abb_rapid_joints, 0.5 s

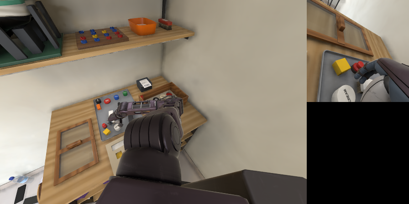R joints -30 50 13 109 43 -45 11, 353 -390 63, 1 0 -100, 100 -3 1, 53, tips 13 7 105, 20 72 106, 5 72 105, -8 34 56, -18 33 50. Torso joints 826. Base. Head -83 49. Camera 59 -81 684, 8 -65 -75, -99 -12 0
MoveAbsJ [-29.6,50.0,13.1,108.5,43.5,-45.4,11.1], vmax, fine, tool0;
g_MoveTo 53.0;
Set_thumb [12.7,6.8,104.7];
Set_index [20.0,72.5,105.6];
Set_middle [5.1,72.3,105.4];
Set_ring [-8.3,33.6,55.9];
Set_little [-18.0,32.9,50.5];
Set_torso [825.9];
Set_base [0.0,0.0,0.0];
Set_head [-83.0,48.7];

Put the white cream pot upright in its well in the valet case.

MoveAbsJ [-26.1,48.5,8.0,102.2,43.3,-41.6,7.9], vmax, fine, tool0;
g_MoveTo 52.6;
Set_thumb [12.8,6.5,104.7];
Set_index [20.1,72.6,105.6];
Set_middle [5.2,72.3,105.4];
Set_ring [-8.3,33.6,56.0];
Set_little [-17.8,32.7,50.5];
Set_base [0.1,0.1,0.0];
